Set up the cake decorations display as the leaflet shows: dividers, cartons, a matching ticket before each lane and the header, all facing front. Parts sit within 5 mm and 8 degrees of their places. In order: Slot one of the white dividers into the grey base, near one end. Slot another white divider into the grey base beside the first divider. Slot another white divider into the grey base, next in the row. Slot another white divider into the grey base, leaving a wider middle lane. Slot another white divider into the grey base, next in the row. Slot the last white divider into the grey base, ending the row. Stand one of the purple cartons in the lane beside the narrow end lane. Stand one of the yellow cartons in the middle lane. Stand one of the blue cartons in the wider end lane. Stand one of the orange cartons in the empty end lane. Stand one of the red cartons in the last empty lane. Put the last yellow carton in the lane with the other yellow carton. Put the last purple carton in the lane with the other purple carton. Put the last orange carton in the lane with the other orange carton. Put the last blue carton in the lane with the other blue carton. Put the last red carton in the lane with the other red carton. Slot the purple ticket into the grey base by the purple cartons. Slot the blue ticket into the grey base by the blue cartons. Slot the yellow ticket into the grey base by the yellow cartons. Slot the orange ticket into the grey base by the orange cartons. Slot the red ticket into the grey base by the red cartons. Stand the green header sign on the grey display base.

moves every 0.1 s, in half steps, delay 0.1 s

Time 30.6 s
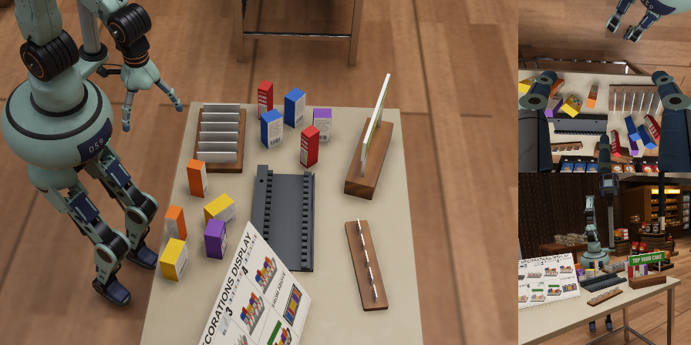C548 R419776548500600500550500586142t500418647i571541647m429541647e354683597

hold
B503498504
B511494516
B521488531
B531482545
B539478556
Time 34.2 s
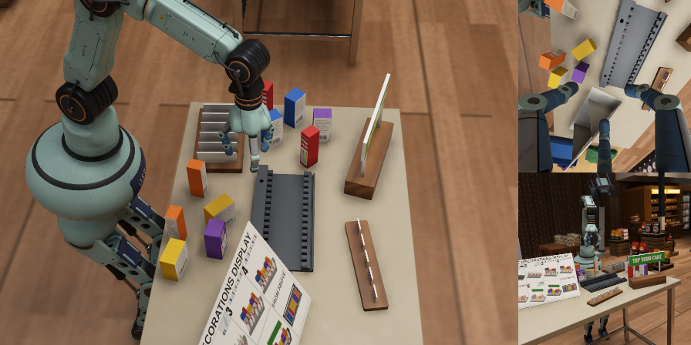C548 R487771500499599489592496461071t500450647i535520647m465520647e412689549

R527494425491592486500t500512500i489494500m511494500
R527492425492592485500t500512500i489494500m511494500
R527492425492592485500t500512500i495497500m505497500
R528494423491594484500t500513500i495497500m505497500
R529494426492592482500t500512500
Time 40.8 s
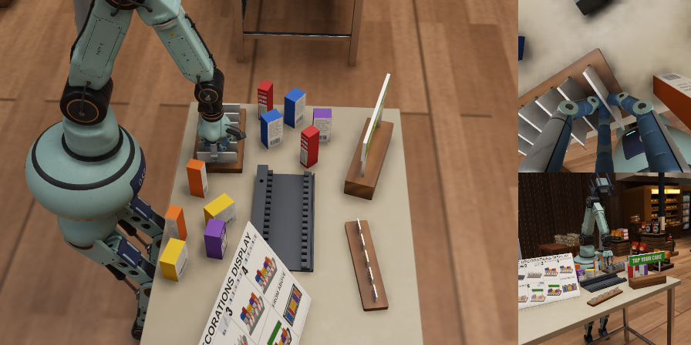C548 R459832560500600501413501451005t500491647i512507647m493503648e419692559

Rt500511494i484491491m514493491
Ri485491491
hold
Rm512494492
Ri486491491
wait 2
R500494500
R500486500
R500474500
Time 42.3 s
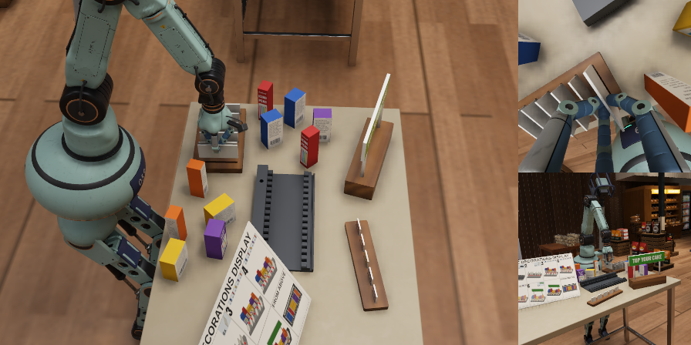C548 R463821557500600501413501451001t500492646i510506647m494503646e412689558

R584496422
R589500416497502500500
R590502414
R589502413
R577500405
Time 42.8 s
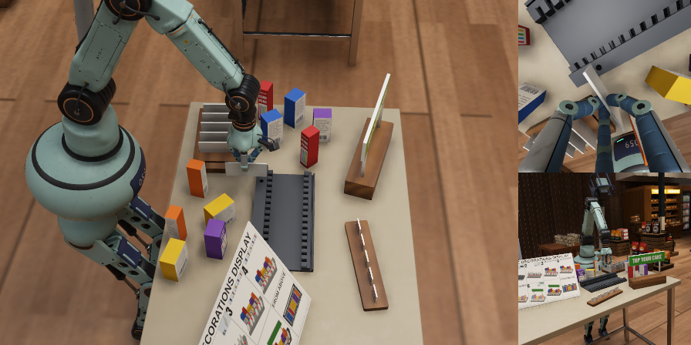C548 R486820535499600500412499453001t500492646i510506647m494503646e429697549

R562500397499502499500
R546500388
R535502381496502499500
R527502380i486490491m513496493
R526500381
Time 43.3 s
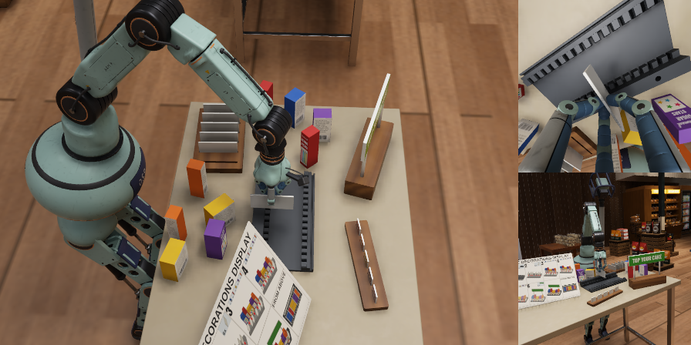C548 R499820508499600500411499454001t500492646i510506647m494503646e437706538

R525500385
R523500394497502500500
R516502423
R509502454t500510495i486492491m512493492
R505500480
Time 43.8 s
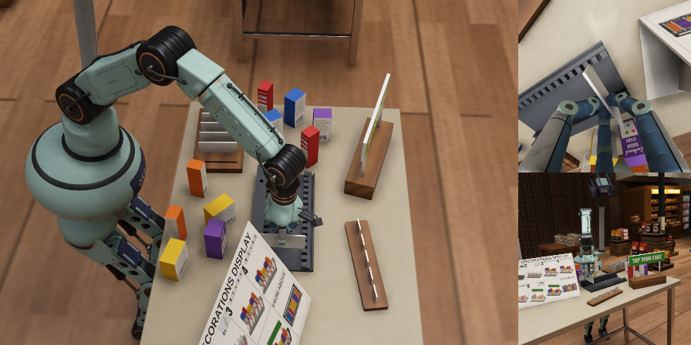C548 R505821478499600499411498455001t500492646i510506647m494503646e443719523

hold
hold
hold
R503502500499498499500
R504506498496496499500
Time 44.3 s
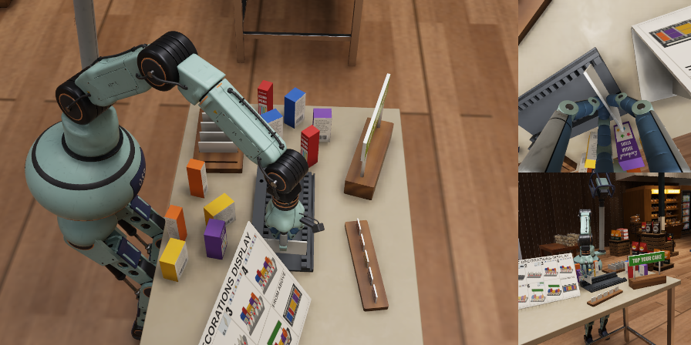C548 R506821477499600498411498455001t500492646i509506646m494502646e443719523

R503514500496496499500
R501520501
R500518500
R496514499
R494512500
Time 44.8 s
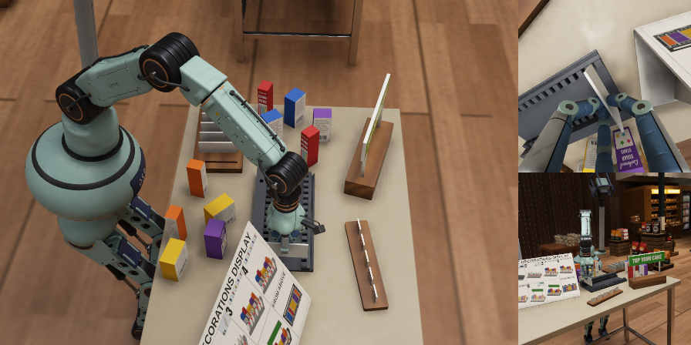C548 R506824476500600496412498453001t500492646i509506646m494502646e444720523

R497510500
R499514499
R500518500
R500518500
R501518501
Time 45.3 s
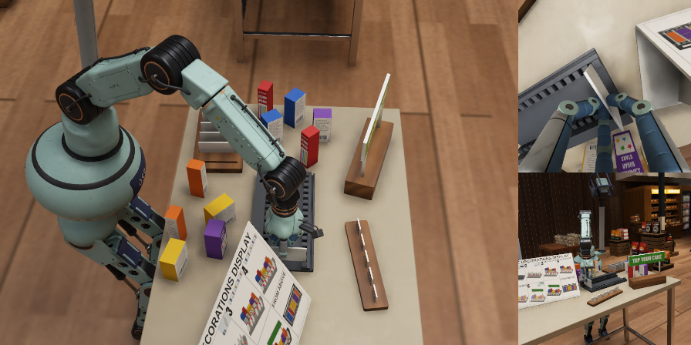C548 R506828476500600496412498453001t500492646i509506646m494502646e445721522

R503516500
R501512499
hold
hold
Rt500508496i490493494m510495494
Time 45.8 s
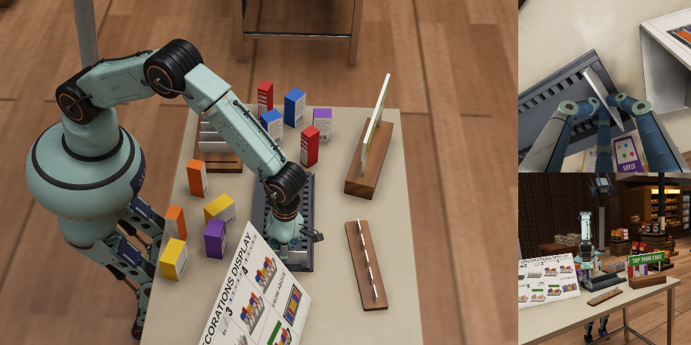C548 R506832476500600496412498453001t500492646i509506646m494502646e446723521

Rt500503499i496498498m503498498
Rt500499500i501501500m499501500
Rt500497500i502502500m497502500
Rt500495500i504502500m496503500
Rt500488500i509505499m491506500
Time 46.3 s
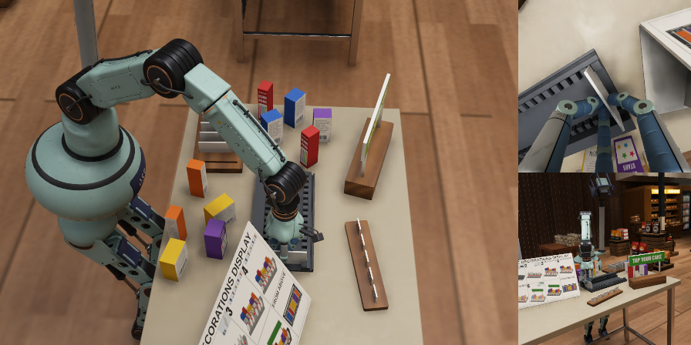C548 R506831476500600496412498453006t500490646i512507647m492504646e446723521

Ri508504500
Rt500493500i504502500
Rt500498500
Ri499499500
Ri499499500m499501500
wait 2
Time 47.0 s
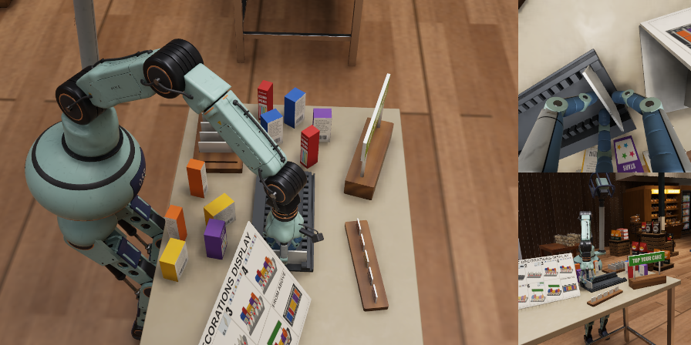C548 R506832476500600496412498453024t500479646i518510647m483509646e446723521

R500492500
R499482501500498500500t500498500i502501500m498501500
R497466506500494500500
R495454512500486500500
R486460530501462501500
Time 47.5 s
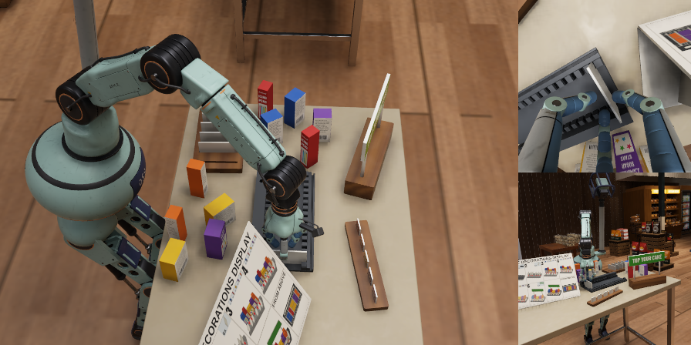C548 R505825477500600496415498448028t500478646i519511647m481510646e443719523

R476476548500438503500
R467490564500418503500
R464498573502408504500
R463500574502404504500
R462502576502400504500
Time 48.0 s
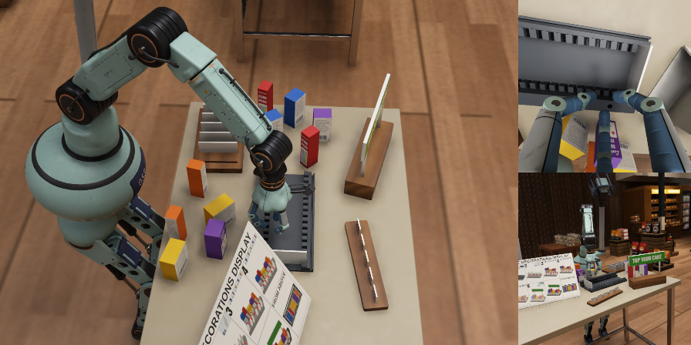C548 R497822495501600496475496403028t500478647i520511647m481511646e436707533

R462502576502400504500
R462502579502400504500
R462502579502402504500
R463502574502404504500
R462502576502402504500
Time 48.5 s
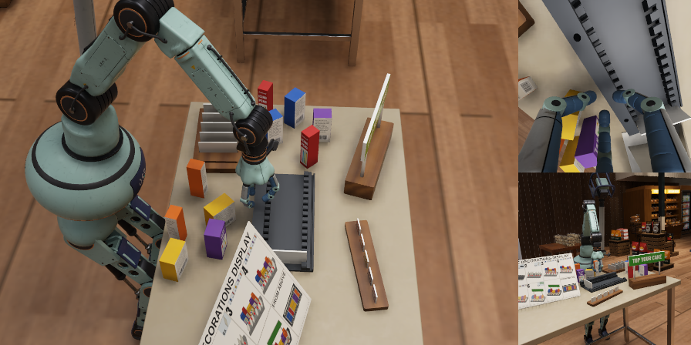C548 R487822514501600496557497418029t500478647i520511647m481511646e431700542

R462502576503402503500
R463500574503402503500
R462502576502400504500
R463502574502402504500
R462502576503402503500
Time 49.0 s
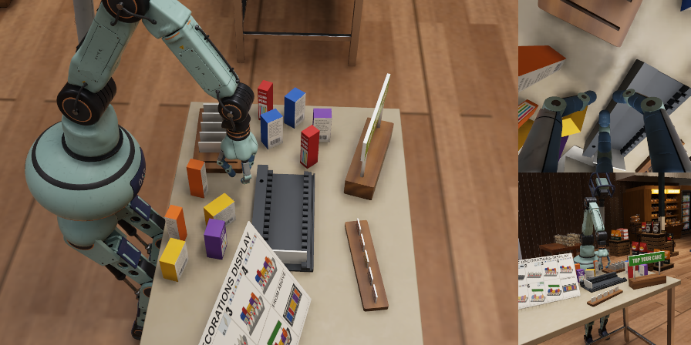C548 R476823537500600498600500507029t500478647i520511647m481511646e422693552

R462502576503402503500
R462502576501402501500
R462502576501402501500
R463502574503404503500
R464502573503406503500
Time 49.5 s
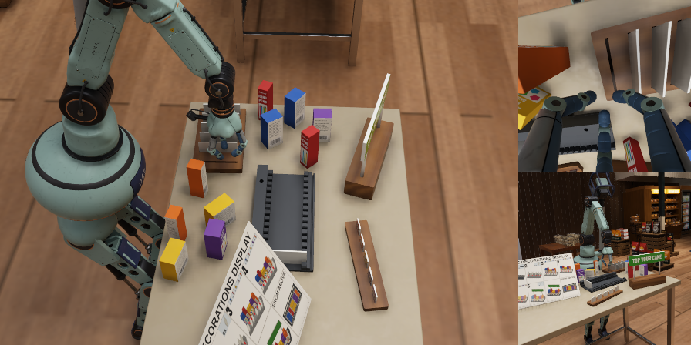C548 R465823558500600499553501585029t500478647i520511647m481511646e415690559

R467502567503412500500
R473502551503432500500
R482500532501456501500
R492500515501480501500
R497500506
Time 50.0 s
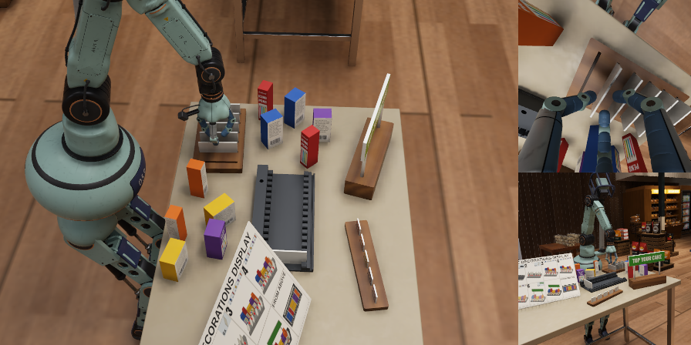C548 R459824570500600499502500600029t500478647i520511647m481511646e412688562

hold
hold
R503508500
R504518501
R504528501
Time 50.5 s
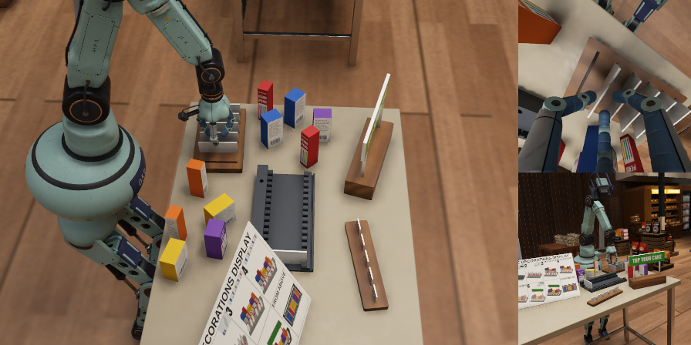C548 R459826571500600500502500600029t500478647i520511647m481511646e414689563

R503534500
R500530500
R500518500
R500508500
hold
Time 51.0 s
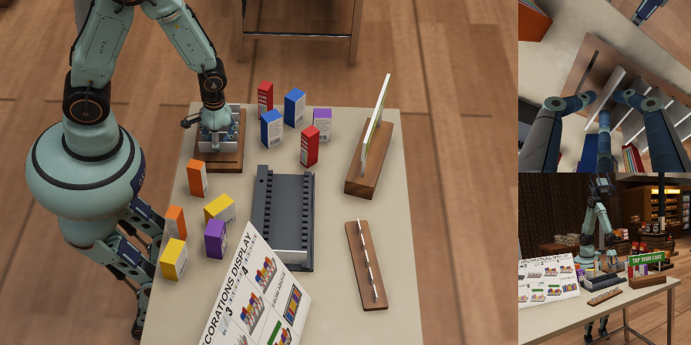C548 R460832571500600500502500600029t500478647i520511647m481511646e420692563

hold
Rt500505500i496498500m504498500
hold
Rt500505500i495498500
Rt500505500i495498500m504498500
Rt500505500i495497500m504498500
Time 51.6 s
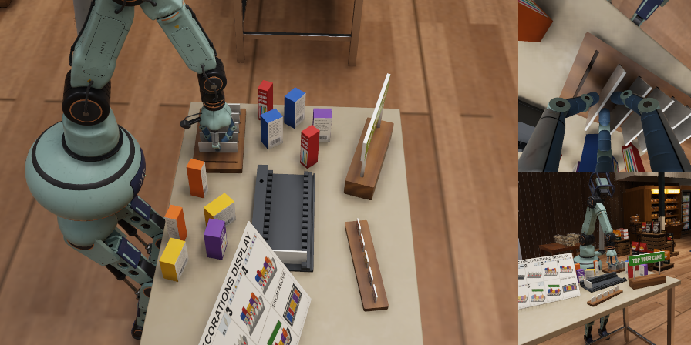C548 R460832571500600500502500600020t500483647i516509647m484509646e420692563

Rt500505500i496497500
Rt500505500i495497500m504498500
Rt500505500i495497500m504498500
Rt500503500i495497500m504498500
Rt500499500i500499499m504497500
